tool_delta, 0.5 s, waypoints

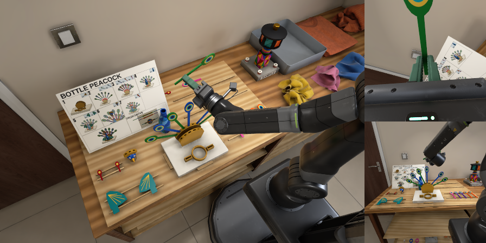R 25 585 547, -68 -4 73, 26 92 29, 9. Base. Camera 944, 1 85 53, 100 -2 0

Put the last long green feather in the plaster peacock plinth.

R486605428478507435491 B500500500
